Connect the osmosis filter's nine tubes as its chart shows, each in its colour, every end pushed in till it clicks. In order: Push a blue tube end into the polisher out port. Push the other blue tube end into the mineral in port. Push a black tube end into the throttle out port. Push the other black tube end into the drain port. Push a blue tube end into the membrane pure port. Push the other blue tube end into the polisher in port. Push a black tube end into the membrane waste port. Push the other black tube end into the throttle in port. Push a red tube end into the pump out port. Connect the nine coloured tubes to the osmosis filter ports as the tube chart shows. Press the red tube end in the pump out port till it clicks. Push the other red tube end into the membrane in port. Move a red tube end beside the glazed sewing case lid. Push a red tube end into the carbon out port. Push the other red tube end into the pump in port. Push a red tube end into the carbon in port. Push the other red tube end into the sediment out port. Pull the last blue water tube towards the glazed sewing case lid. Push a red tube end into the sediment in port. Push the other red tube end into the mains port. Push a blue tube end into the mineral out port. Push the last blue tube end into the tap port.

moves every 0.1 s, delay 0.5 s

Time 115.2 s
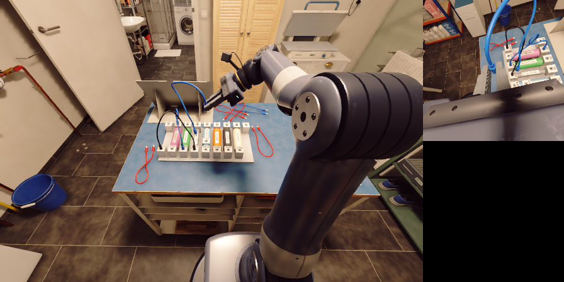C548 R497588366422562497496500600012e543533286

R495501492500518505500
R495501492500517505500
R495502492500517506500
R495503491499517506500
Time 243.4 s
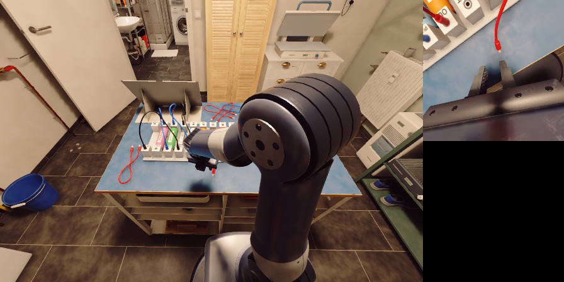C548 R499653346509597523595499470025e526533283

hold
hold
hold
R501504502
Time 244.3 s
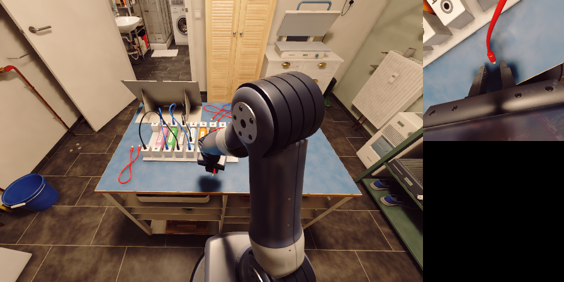C548 R505664349505598517596500473025e525538294

R501503501
hold
hold
R501499500501501500475
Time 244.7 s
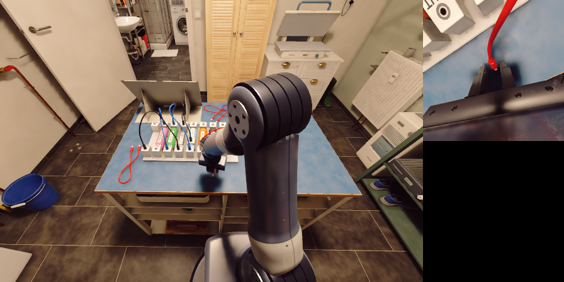C548 R505669353504598518596501473025e524541299

hold
R501499499500500500500
hold
hold
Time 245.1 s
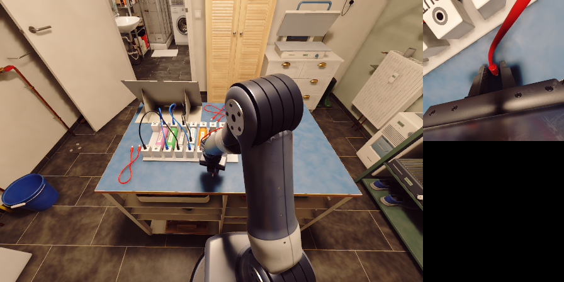C548 R506671354504598518596501473025e523542302

hold
R501496500501500501500
R501491500502499501500
R502483501505498501500
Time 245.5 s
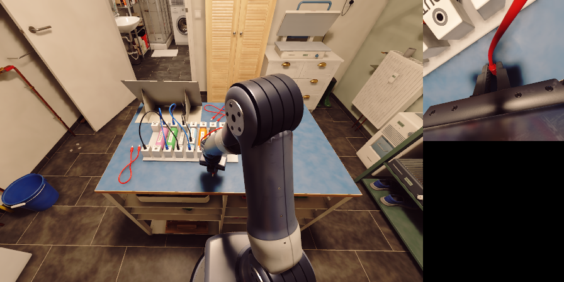C548 R506671354504598519596501472013e523542302

R503476504508497501500
R505470508512496502500
R507469511515494502500
R507470514516493501500
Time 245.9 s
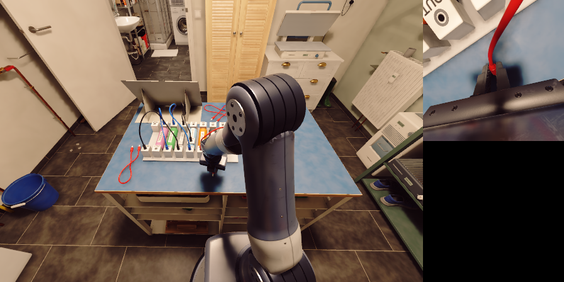C548 R506670354503598520596502472012e523541301

R507474517516491501500
R507478520516490501500
R507480522516489501500
R506483524515489501500
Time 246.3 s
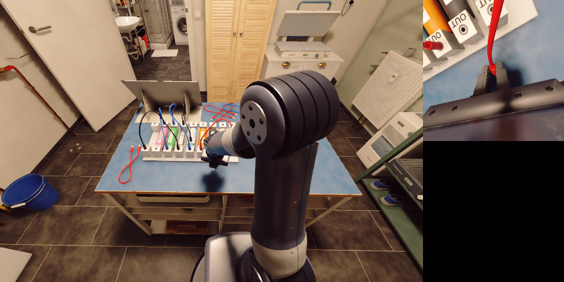C548 R507659357499594534597508479012e528536292

R506484525515488502500
R506486526514486502500
R506488526512485502500
R504490526510485503500
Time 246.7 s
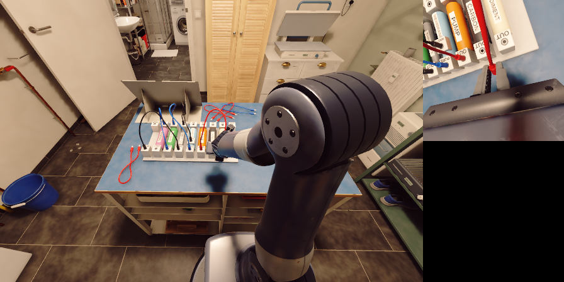C548 R510648365492584554599513495012e533533284

R502491525509484503500
R500492524508483503500
R497494522507483503500
R494495520506482503500
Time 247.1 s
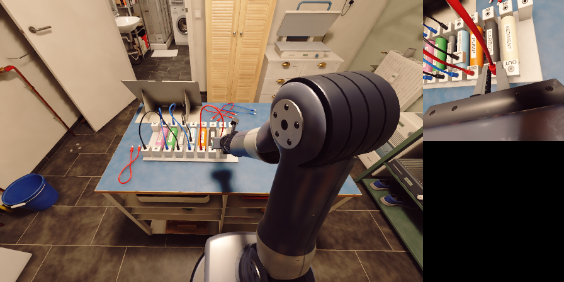C548 R511643376477570568597515518012e536533286

R492495519506482502500
R490497519505482501500
R488498518504482501500
R485499516504482500500
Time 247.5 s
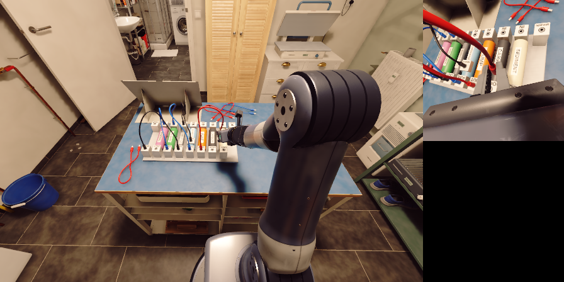C548 R511639387457560567589516543012e540536294

R483500515504481499500
R479501515504481499500
R476502515504482499500
R473503515504482498500
